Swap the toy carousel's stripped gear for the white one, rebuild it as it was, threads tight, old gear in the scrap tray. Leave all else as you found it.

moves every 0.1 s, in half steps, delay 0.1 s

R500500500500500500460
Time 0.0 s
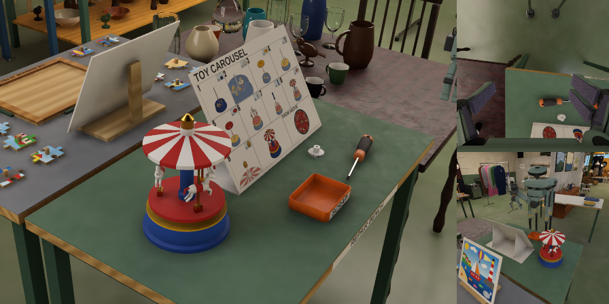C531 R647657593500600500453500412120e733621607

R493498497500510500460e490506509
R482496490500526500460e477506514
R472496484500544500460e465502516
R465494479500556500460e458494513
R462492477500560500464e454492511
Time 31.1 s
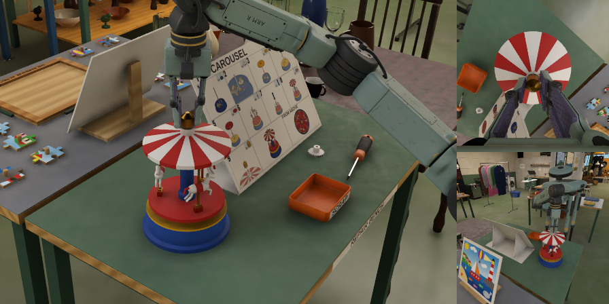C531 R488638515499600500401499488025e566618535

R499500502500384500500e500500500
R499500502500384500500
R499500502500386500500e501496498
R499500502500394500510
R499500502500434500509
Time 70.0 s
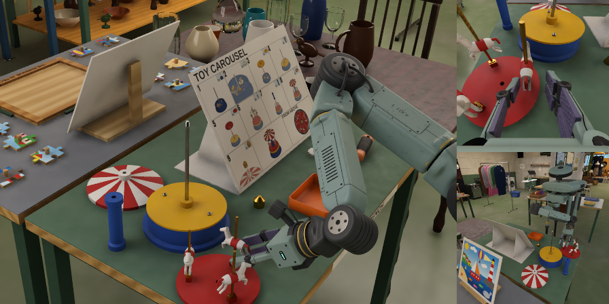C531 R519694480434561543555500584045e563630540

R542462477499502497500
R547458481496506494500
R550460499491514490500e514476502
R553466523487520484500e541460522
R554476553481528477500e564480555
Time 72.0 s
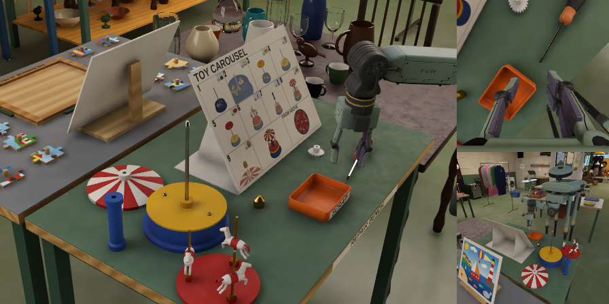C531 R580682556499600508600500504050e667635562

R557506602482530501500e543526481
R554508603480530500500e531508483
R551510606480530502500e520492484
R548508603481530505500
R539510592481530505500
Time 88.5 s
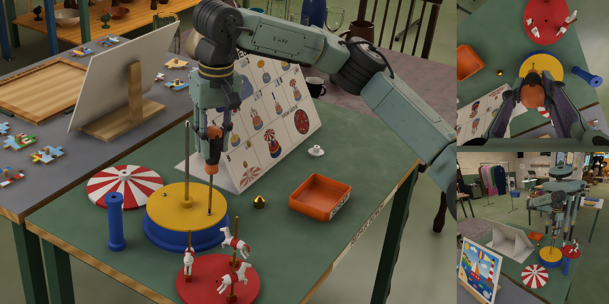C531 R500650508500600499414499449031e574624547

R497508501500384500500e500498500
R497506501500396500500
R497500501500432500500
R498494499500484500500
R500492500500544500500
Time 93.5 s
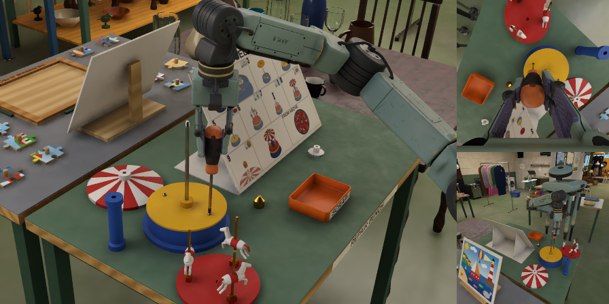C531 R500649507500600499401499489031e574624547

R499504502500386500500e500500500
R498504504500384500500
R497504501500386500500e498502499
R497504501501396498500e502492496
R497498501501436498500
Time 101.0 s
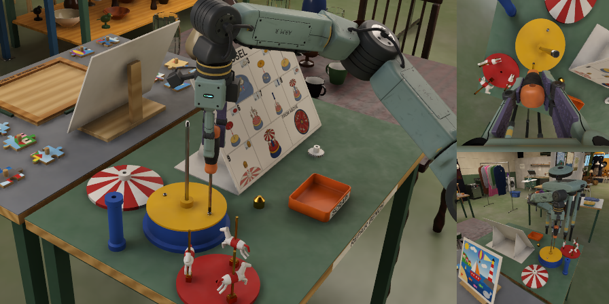C531 R499648507500600500529500596031e578613544

R499502502500614500500e496504500
R499500502500612500500e496502498
R497500501500612500500e496502498
R499498502500612500500e498498499
R499500502500606500500e500500500
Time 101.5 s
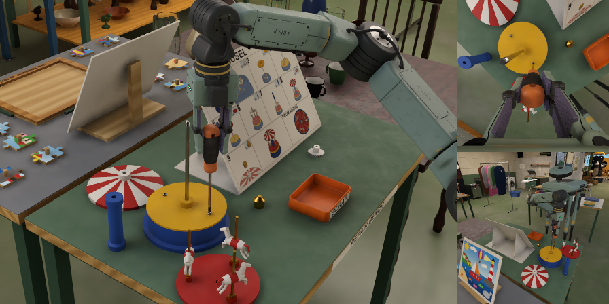C531 R499648507500600500598500520031e577614544

R501506503500564500500e496510505
R500512500500516500500
R501508498500456500500e488524508
R501504498500410500500e486528507
R500504500498390499500e491518505
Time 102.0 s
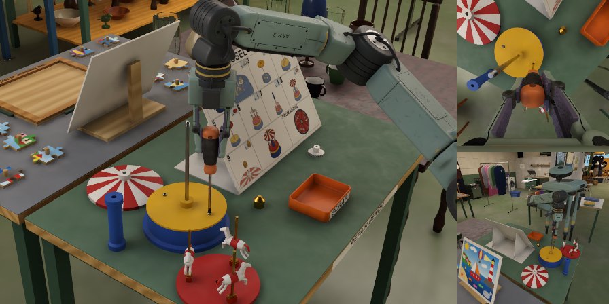C531 R499649507500600501599500514031e575618545

R500504500499384497500
R501504498500386500500
R501504498500386500500
R503504499500384500500
R502504501500384500500e500508504
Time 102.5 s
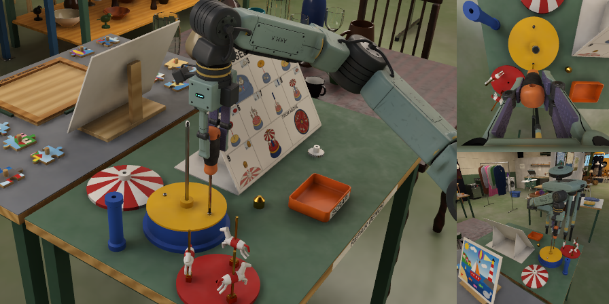C531 R499649507500600501545500589031e573622546

R502504501500384500500
R502504501500386500500e500506504
R502504501501386498500e506496502
R501504503500386500500
R501504503500384500500e501506503
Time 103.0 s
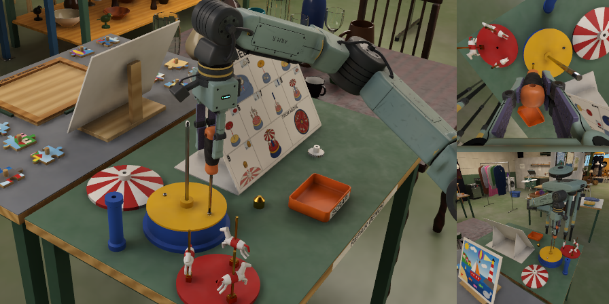C531 R500649507499600500435499576031e573624547

R501504503500384500500e504498502
R500504504500386500500
R498504504500386500500e501502503
R498504504501384498500e501496498
R499504502500386500500e500500500
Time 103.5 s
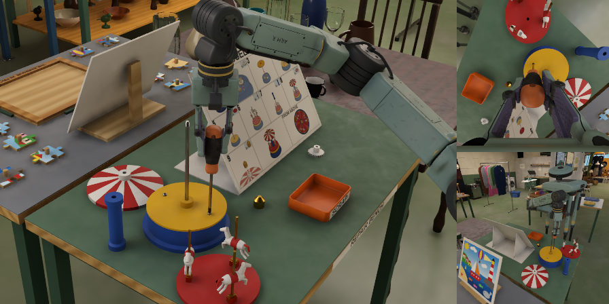C531 R500649507500600499401500488031e573624547

R499504502500386500500e502498501
R499504502500384500500
R497504501500388500500e500500500
R497504501500394500500e501494498
R497498501500434500500
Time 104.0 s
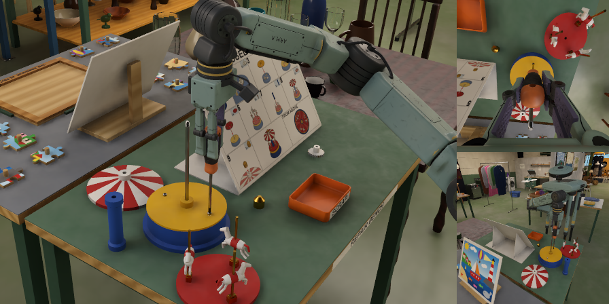C531 R500649508500600500462500408031e573624547

R499494502500484500500
R500492500500544500500
R503494499500590500500
R503498499500610500500
R501500498500612500500e512482498
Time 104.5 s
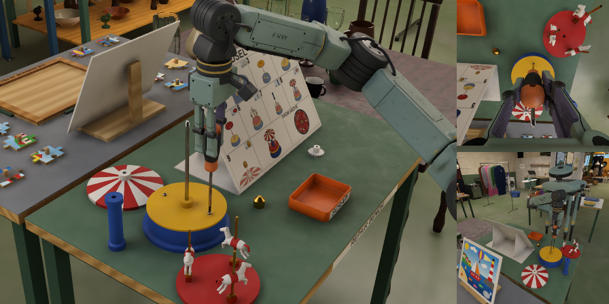C531 R500648508500600500439500421031e574621546

R501500498500612500500
R501498498500610500500
R501498498500612500500
R501500498499612502500e508488497
R501500498500614500500e503496499
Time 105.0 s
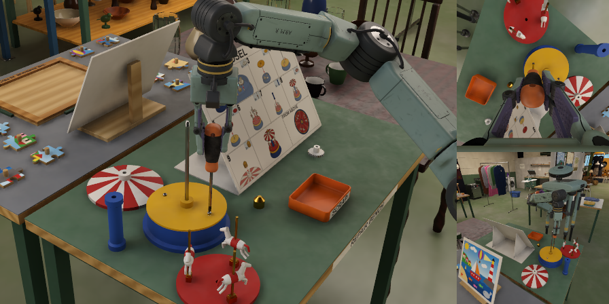C531 R500648507500600500401500516031e578615545

R498500499500610500500e498502499
R497498497500614500500e497498497
R499500497500612500500e496502498
R498500499500614500500e498500499
R497500501500612500500e502494496
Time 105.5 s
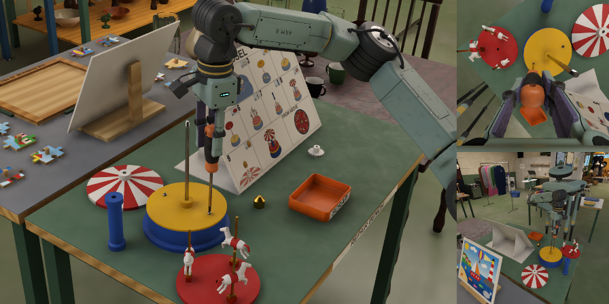C531 R500648507499600500466500594031e578614544

R498498499500612500500e499498497
R498498499500616500500e497500497
R497500501500614500500e496502498
R499500502500612500500
R499500502500612500500e498500499
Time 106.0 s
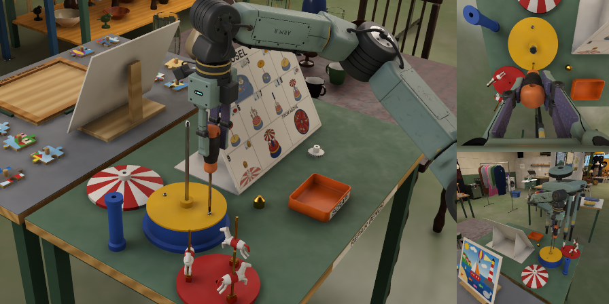C531 R499648507500600500566500575031e577614544

R499498502500612500500e496500498
R499500502501614498500e496506500
R501500503501606498500
R500506500500564500500e502498501
R500510500502524501500
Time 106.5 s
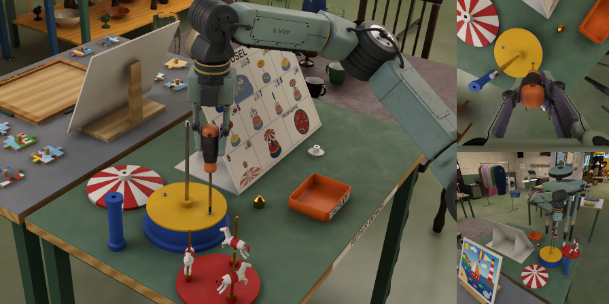C531 R499648507501600500599499485031e577613543

R500510500500504500500
hold
hold
R500504500500452500500
R500504500500404500500
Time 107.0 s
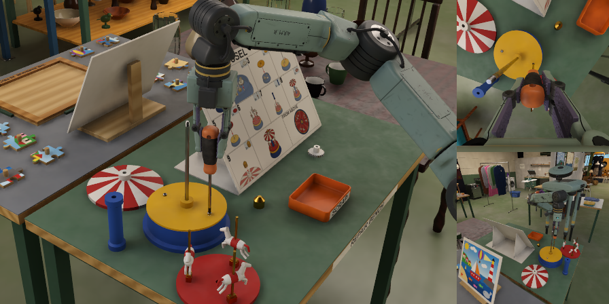C531 R499649507500600501599500484031e577613544

R500504500498386499500
R500504500499386497500
R501504498500386500500
R503504499500384500500
R502504501500386500500
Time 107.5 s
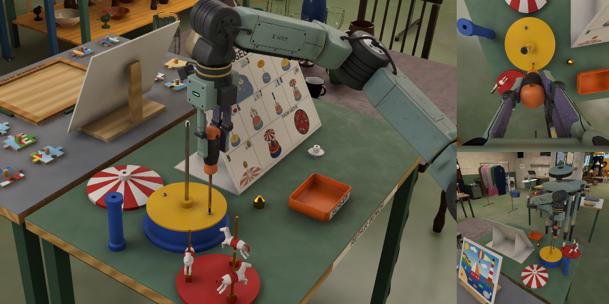C531 R499649507499600501562500578031e574620546

R502504501501386498500e494518504
R502504501501386498500e499508502
R502504501500386500500
R501504503500386500500e505498504
R501504503500386500500
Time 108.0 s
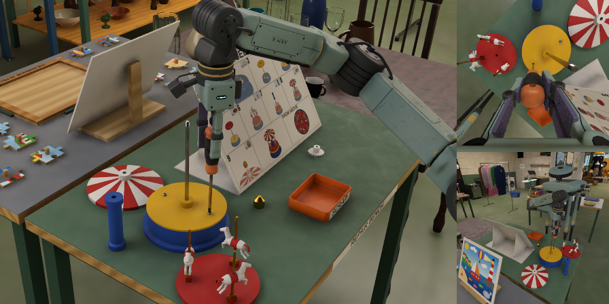C531 R500649507499600500461500592031e573624547

R501504503500386500500e501502503
R501504503500388500500e504496502
R501504503500384500500
R499504502500386500500e500500500
R499504502501384498500
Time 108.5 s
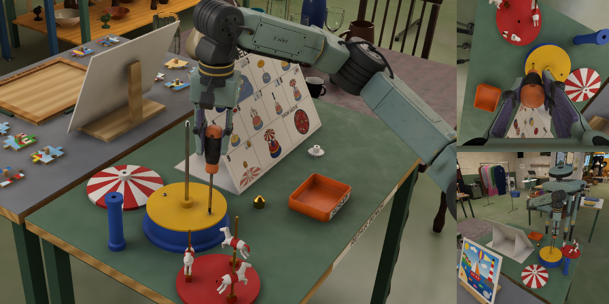C531 R500649507499600499401499510031e574624547

R499504502500386500500e497504501
R499504502500386500500e503494499
R497504503500386500500
R497504501500384500500e498500499
R497504501500392500500e501494498
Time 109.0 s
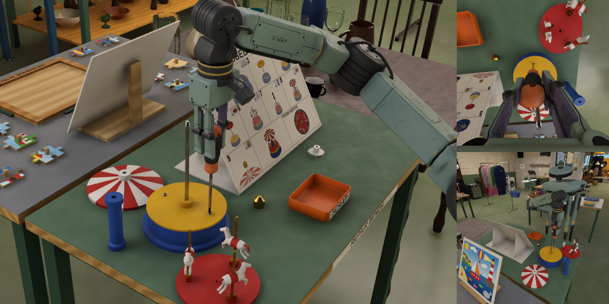C531 R500649508500600499443500418031e573624547

R499498502500432500500
R499494502500482500500
R500492500500544500500
R503494499500590500500
R503498499500610500500
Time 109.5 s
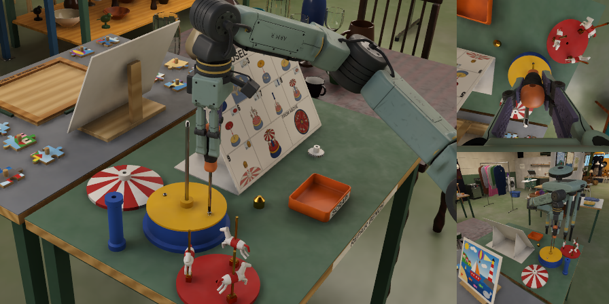C531 R500648508500600500456500410031e574622546

R501500498500610500500e510484498
R501498498500614500500
R501500498500612500500
R501500498500614500500
R501500498500614500500e505490498
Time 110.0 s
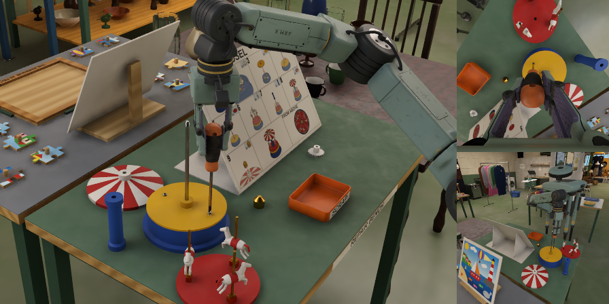C531 R500648507500600500400500494031e577616545

R499498497500614500500
R499500497500614500500e500498500
R499498497500610500500e497502501
R498500499500612500500e497504501
R498500499502614501500e499500497
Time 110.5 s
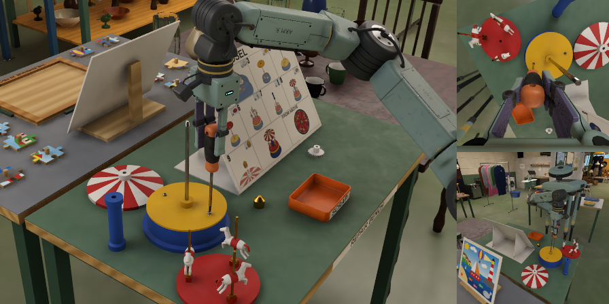C531 R500648507500600500447500585031e578614544

R498500499502612501500e496502498
R498500499500612500500e499500497
R497500501500612500500e496502498
R497498501500614500500e498502499
R497498501500612500500
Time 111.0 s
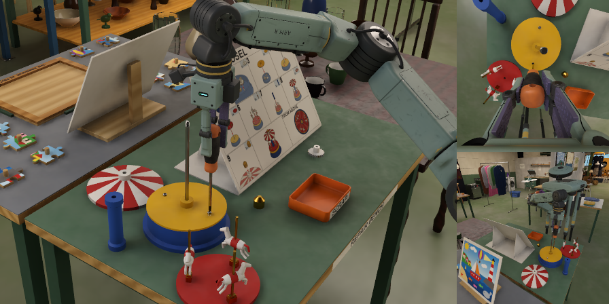C531 R499648507500600501549500587031e577614544

R499500502500612500500e504492495
R499500502500614500500e497506501
R499500502500612500500e497504501
R499500502500606500500e497506503
R502506501502566501500
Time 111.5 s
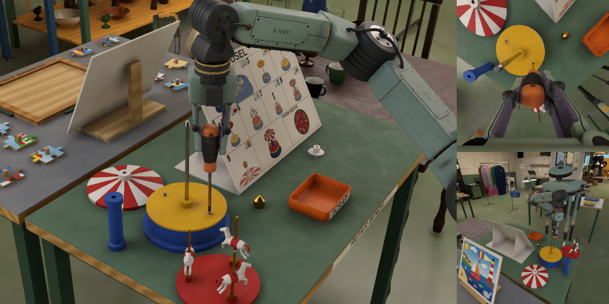C531 R499648507500600500600500499031e577614543

R500512500500514500500
R500508500500456500500
R499504497500410500500e485530509
R499504497500390500500e486526507
R501504498498386499500
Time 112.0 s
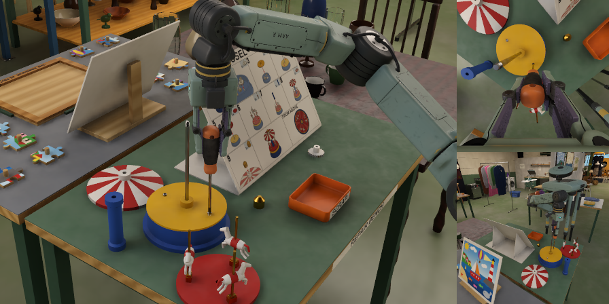C531 R499649507500600501597500525031e576617545

R503504499498384499500
R503504499500386500500
R502504501501386498500
R502504501499386497500e494518504
R502504501499386497500e504500502
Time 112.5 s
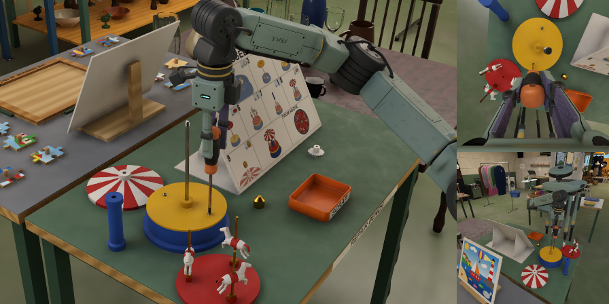C531 R499649507499600501524500597031e573623546

R502504501500384500500
R502506501500386500500e498514506
R501506503501386498500e501504503
R501506503501382498500e506492500
R501506503500384500500
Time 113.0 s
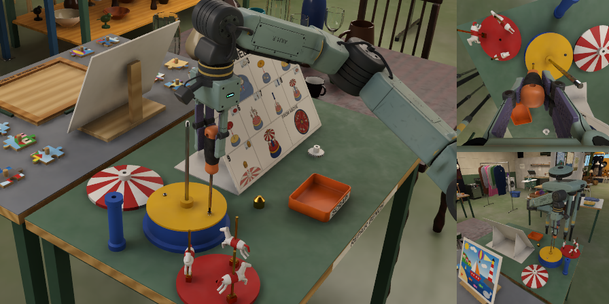C531 R500649507499600500426499568031e573624547

R500506504500386500500e503502503
R498506504501386498500e502498501
R498506504501384498500
R499506502500386500500e502500501
R498506504500384500500
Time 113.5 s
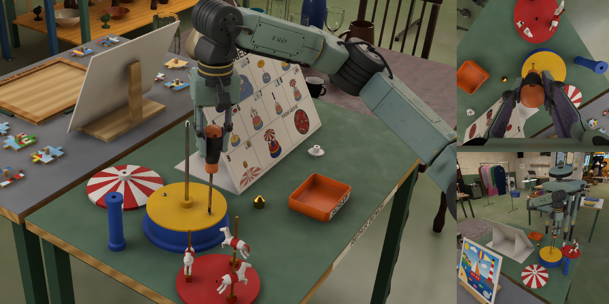C531 R500649507500600500405500468031e573624547

R498506504500386500500e500500500
R497506501501382498500e501496498
R497504501500394500500
R497498501500434500500
R499494502500474500500
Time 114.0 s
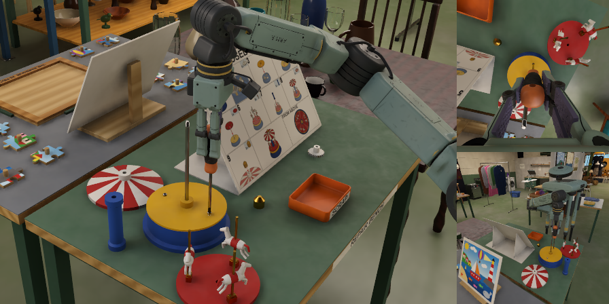C531 R500649508500600500476500403031e573624547

R500492500
hold
hold
hold
R500486500
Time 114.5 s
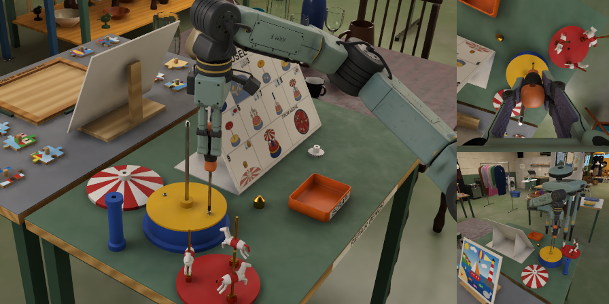C531 R500648508500600500480500402031e573624546

R500474500500502500500
R499476497500512500500
R495486496500528500500
R488488493500552500500
R482486492500572500500
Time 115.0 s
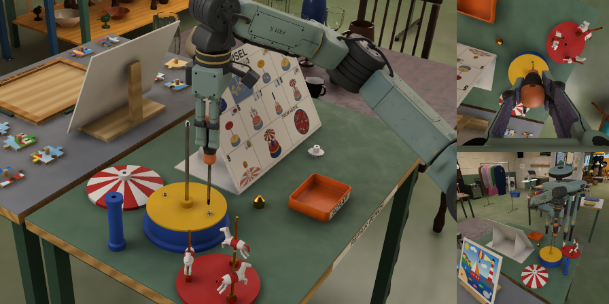C531 R499643507500600500465500406031e572621544

R476486490500586500500
R473486487500596500500
R471486488500600500500
R466488488502602501500
R462492488501600503500
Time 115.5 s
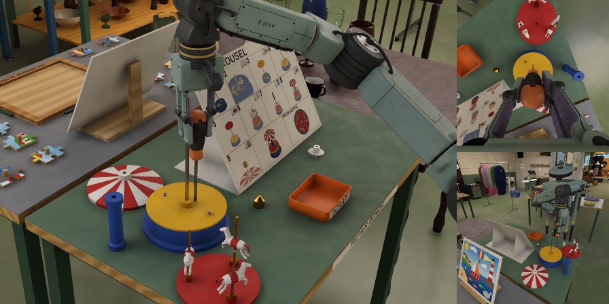C531 R491639504501600499406500467031e569615536

R459496489501600503500
R457500493500600500500
R454504496500600500500
R453508504502600501500
R453512513502604501500
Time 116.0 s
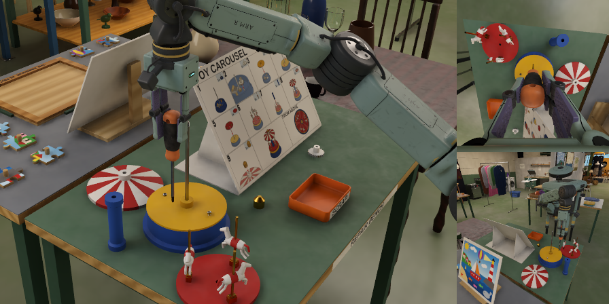C531 R480639502500600499418501558031e561613524

R461514520501604503500
R472514525501600503500
R481510529502600501500
R488506528500598500500
R495504528500604500500
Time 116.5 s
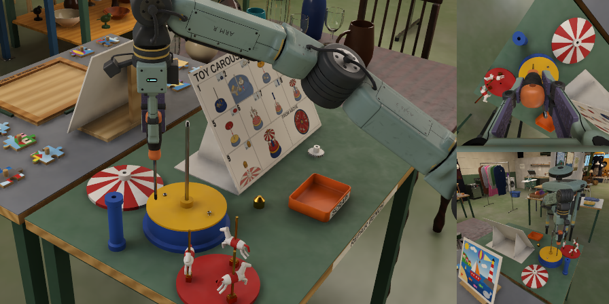C531 R471642509500600500511500599031e555615514

R498502530502602501500
R502498527502600501500
R505496524500598500500
R505496524500600500500
R505496524501602498500
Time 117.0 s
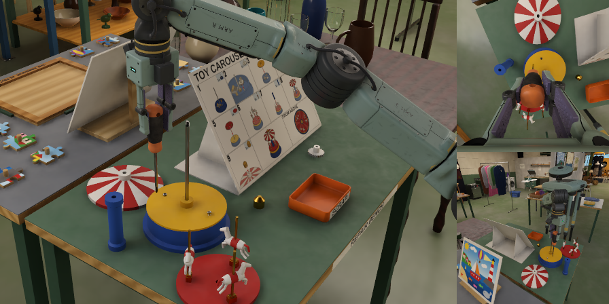C531 R471642516500600500583500556031e555615515

R508494523501602498500
R509494519500600500500
R509494519500594500500
R508494516500586500500
R504496510500566500500
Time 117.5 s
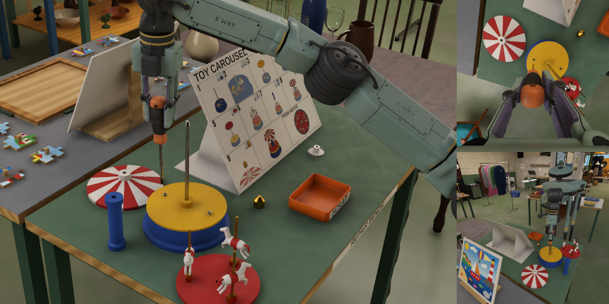C531 R474641522500600500594500467031e556614517

R504498506500544500500
R503498503500522500500
hold
R500500500500502500500
hold
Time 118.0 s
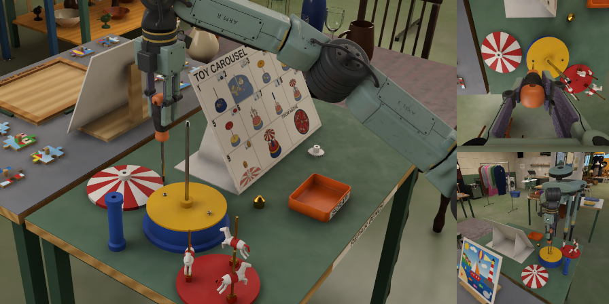C531 R474640523500600500581500441031e557614518

hold
R501518503
R503536503503500499500e520496530
R505538504
R504530502
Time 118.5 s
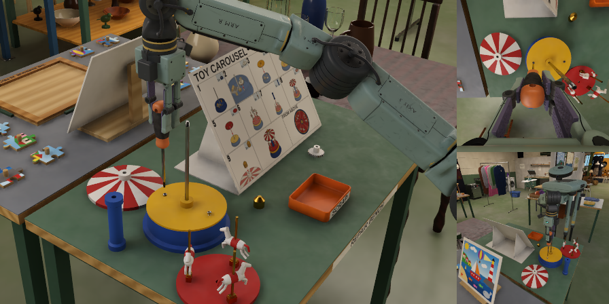C531 R475646524501600501581500441031e559613521

R500524500
R500518500497492501500
R500510500500452500500
R498508499500408500500
R498508499500392500500
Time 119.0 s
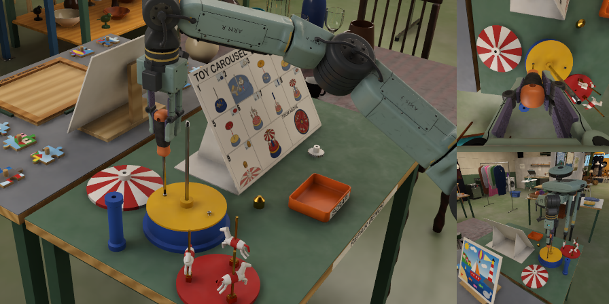C531 R475650523500600501593500463031e561614526

R500508500500388500500
R500508500500384500500
R498508499500386500500
R498508499500386500500
R500508500500386500500
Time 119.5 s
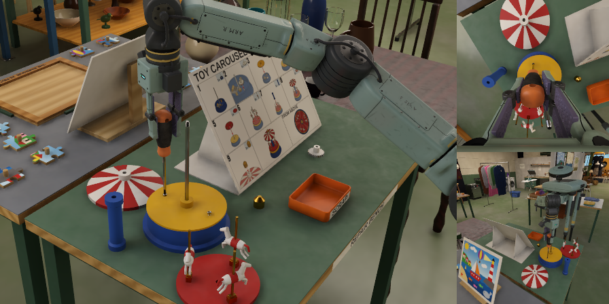C531 R475650523499600501578500563031e561616528

R500508500500386500500
R499508502498386499500
R499508502498386499500
R500508500500386500500
R500508500500384500500
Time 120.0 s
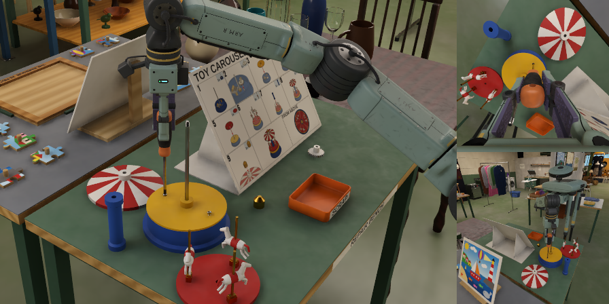C531 R475650523499600500482500598031e561618529

R499508502498386499500
R499508502498388499500
R501508503498386499500
R499508502498384499500
R499508502498384499500
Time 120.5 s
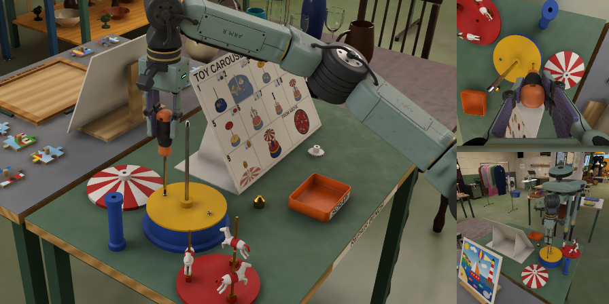C531 R476650523499600499405500532031e560620530

R499508502498386499500
R498508504498384499500
R498508504498386499500
R497506501500394500500
R498500499500434500500
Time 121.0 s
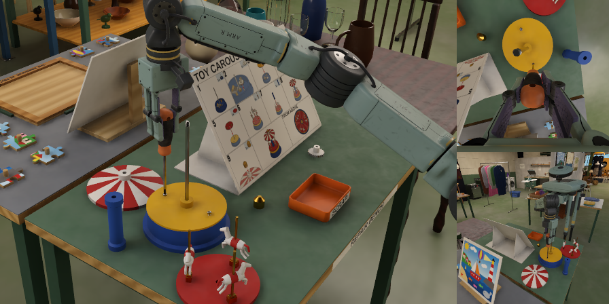C531 R476649524500600499426500433031e559622530

R498494499500482500500
R500492500500542500500
R501494498500590500500
R501498498500610500500
R500500500500610500500
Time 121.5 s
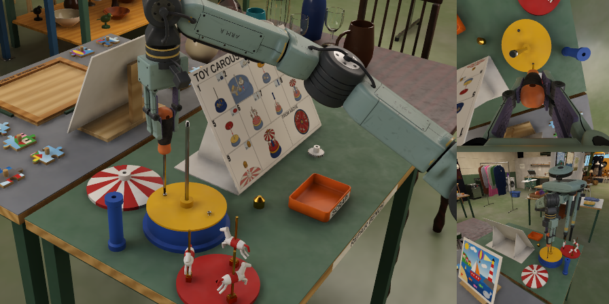C531 R475649523500600499411500454031e559622529

R501498498500612500500
R501498498500612500500
R501500498500614500500
R499500497500610500500
R498500499500614500500
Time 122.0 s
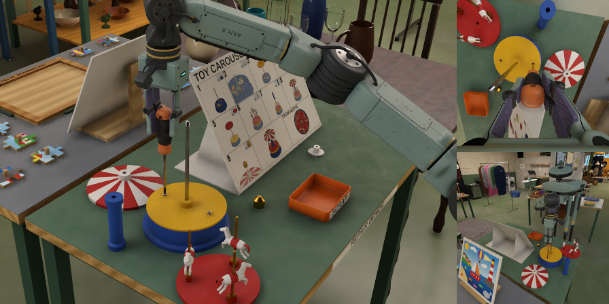C531 R476649523499600499416500555031e560620529

R498500499500614500500e506486496
R500500500500612500500
R500498500500612500500
R498500499500610500500
R498498499500614500500
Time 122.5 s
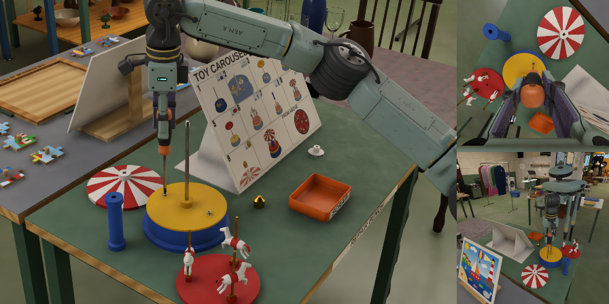C531 R475649523499600500508500600031e561617528

R497498501502612501500
R497500501502612501500
R500500500500612500500
R499500502500614500500
R499498502500612500500
